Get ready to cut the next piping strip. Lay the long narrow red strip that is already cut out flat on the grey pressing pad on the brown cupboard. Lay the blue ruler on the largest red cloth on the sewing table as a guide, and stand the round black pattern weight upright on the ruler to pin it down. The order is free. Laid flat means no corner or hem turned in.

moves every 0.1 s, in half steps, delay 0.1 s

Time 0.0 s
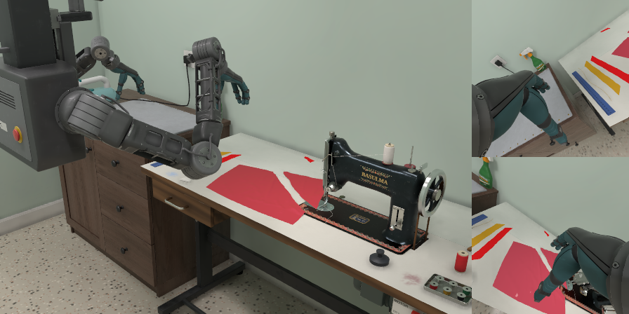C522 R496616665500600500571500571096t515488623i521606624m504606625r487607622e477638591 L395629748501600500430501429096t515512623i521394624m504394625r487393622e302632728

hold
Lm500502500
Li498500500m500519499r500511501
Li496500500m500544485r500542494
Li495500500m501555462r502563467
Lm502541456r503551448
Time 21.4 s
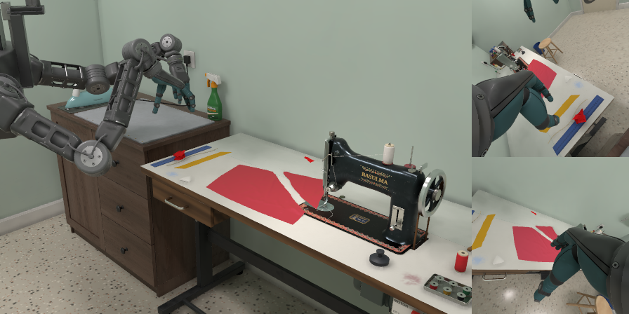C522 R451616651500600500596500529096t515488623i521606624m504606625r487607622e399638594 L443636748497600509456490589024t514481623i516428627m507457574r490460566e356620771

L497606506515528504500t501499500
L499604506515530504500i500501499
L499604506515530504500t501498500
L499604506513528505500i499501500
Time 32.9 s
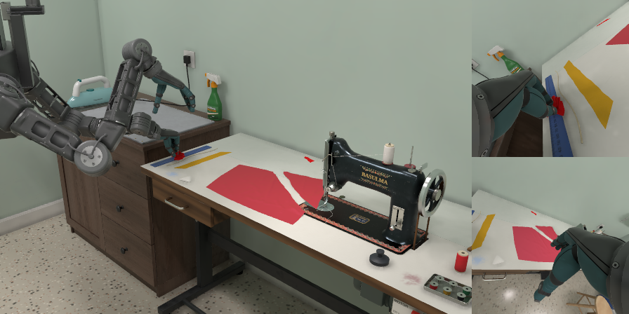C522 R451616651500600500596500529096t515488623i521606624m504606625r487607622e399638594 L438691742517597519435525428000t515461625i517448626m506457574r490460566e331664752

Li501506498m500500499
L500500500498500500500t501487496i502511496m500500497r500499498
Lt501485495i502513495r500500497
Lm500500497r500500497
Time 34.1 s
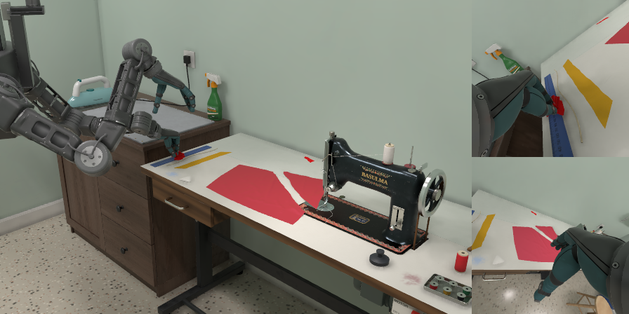C522 R451616651500600500596500529096t515488623i521606624m504606625r487607622e399638594 L438691742516597518435523428000t515461626i516448626m506456565r490459558e331664753

Lm500499498
Lr500499499
hold
Lr500499500
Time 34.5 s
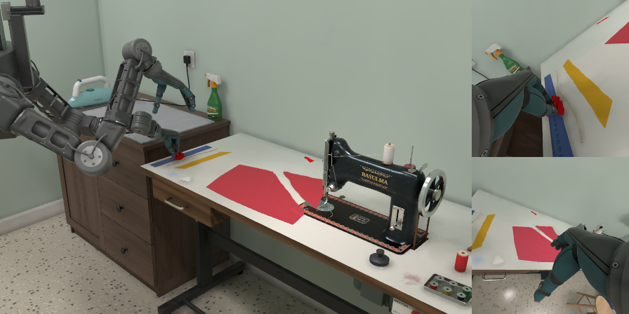C522 R451616651500600500596500529096t515488623i521606624m504606625r487607622e399638594 L438691742516597518435523428000t515461626i516448626m506455563r490458556e331664753

hold
hold
hold
hold
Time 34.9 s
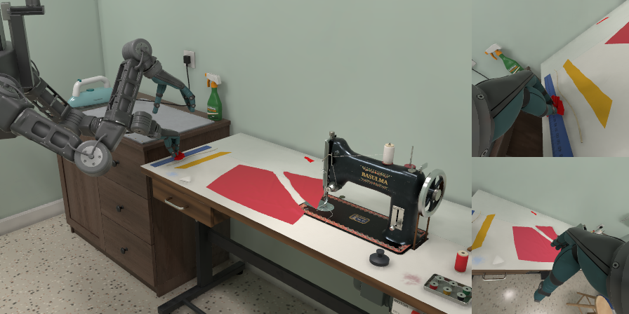C522 R451616651500600500596500529096t515488623i521606624m504606625r487607622e399638594 L438691742516597518435523428000t515461626i516448626m506455563r490457556e331664753

hold
hold
hold
hold
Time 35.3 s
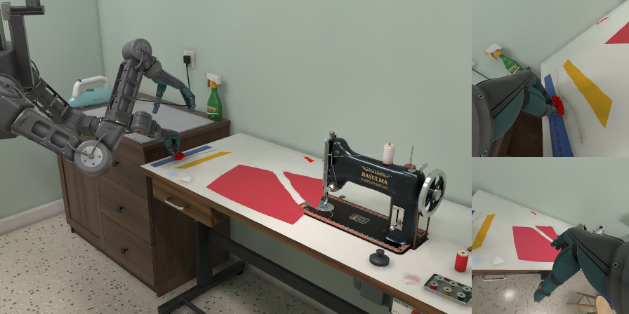C522 R451616651500600500596500529096t515488623i521606624m504606625r487607622e399638594 L438691742516597518435523428000t515461626i516448626m506455563r490457556e331664753

hold
hold
hold
hold
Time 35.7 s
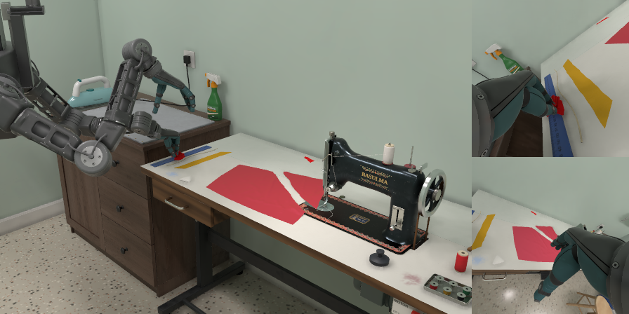C522 R451616651500600500596500529096t515488623i521606624m504606625r487607622e399638594 L438691742516597518435523428000t515461626i516448626m506455563r490457556e331664753

hold
hold
hold
hold
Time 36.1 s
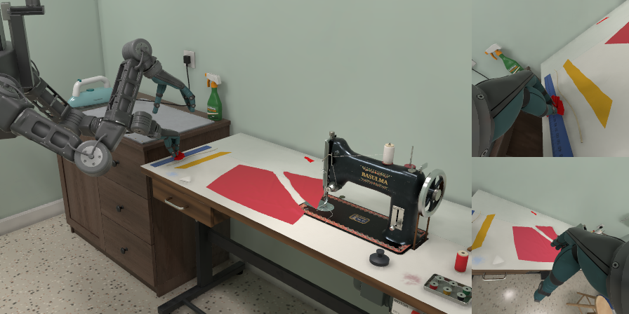C522 R451616651500600500596500529096t515488623i521606624m504606625r487607622e399638594 L438691742516597518435523428000t515461626i516448626m506455563r490457556e331664753

hold
hold
hold
hold
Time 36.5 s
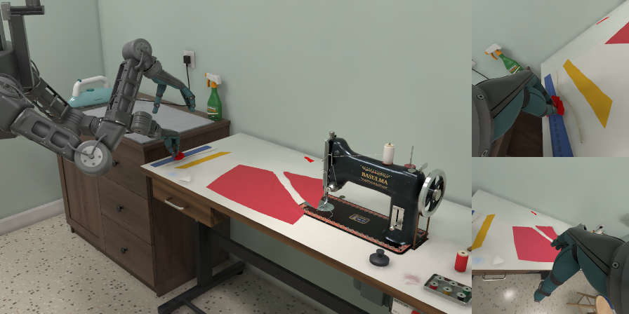C522 R451616651500600500596500529096t515488623i521606624m504606625r487607622e399638594 L438691742516597518435524428000t515461626i516448626m506455563r490457556e331664753

hold
hold
hold
hold
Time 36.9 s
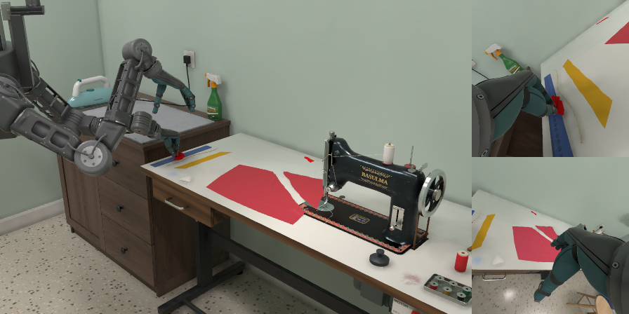C522 R451616651500600500596500529096t515488623i521606624m504606625r487607622e399638594 L438691742516597518435523428000t515461626i517448626m506455563r490457556e331664753

hold
hold
hold
hold
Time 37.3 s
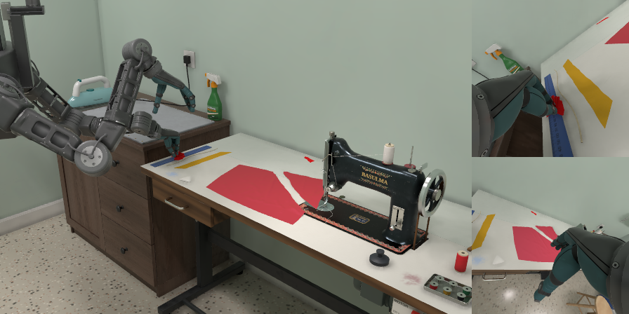C522 R451616651500600500596500529096t515488623i521606624m504606625r487607622e399638594 L438691742516597518435524428000t515461626i517448626m506455563r490457556e331664753

hold
hold
hold
hold
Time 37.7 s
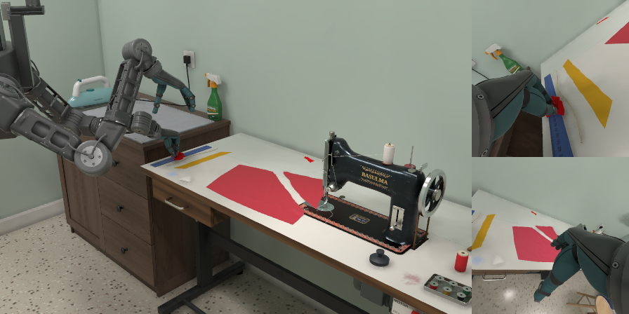C522 R451616651500600500596500529096t515488623i521606624m504606625r487607622e399638594 L438691742516597518435523428000t516461626i517448626m506455563r490457556e331664753

hold
hold
hold
hold
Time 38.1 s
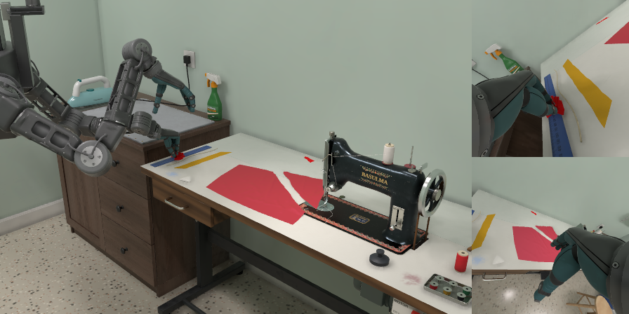C522 R451616651500600500596500529096t515488623i521606624m504606625r487607622e399638594 L438691742516597518435523428000t516461626i517449626m506455563r490457556e331664753

hold
hold
hold
hold
hold
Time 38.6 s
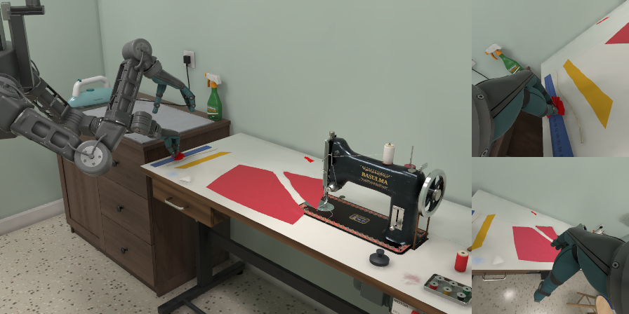C522 R451616651500600500596500529096t515488623i521606624m504606625r487607622e399638594 L438691742516597518435524428000t516462626i517449625m506455563r490457556e331664753

L500490502
L500480504
L501466506
L499458506
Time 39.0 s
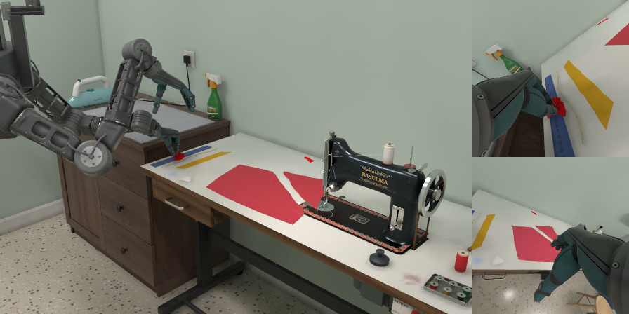C522 R451616651500600500596500529096t515488623i521606624m504606625r487607622e399638594 L438689742516597518435524428000t515461626i517449625m506455563r490457556e332663753

L500450504
L500452504
L500468502
hold
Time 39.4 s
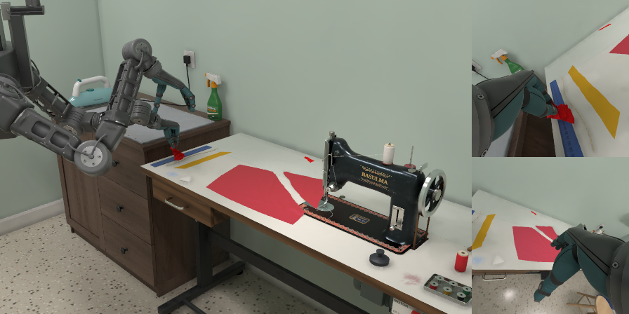C522 R451616651500600500596500529096t515488623i521606624m504606625r487607622e399638594 L438680743516597518435524428000t515461626i517449625m506455563r490457556e333662754

L500500500
L500500500
hold
L498486502504498498500
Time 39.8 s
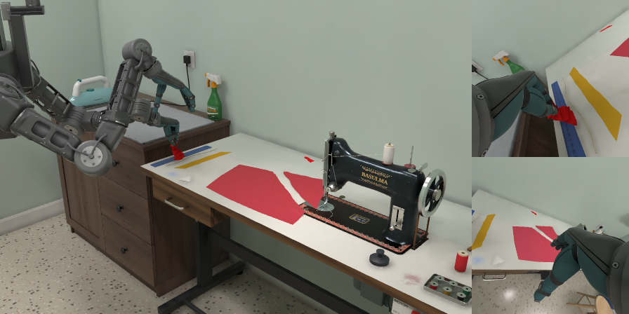C522 R451616651500600500596500529096t515488623i521606624m504606625r487607622e399638594 L438679743516597518435523428000t515461626i517449625m506455563r490457556e334661755

L495462505507496495500
L491430507511494493500e512484513
L489404511513492488500e518478516
L488390516516490486500e522474518
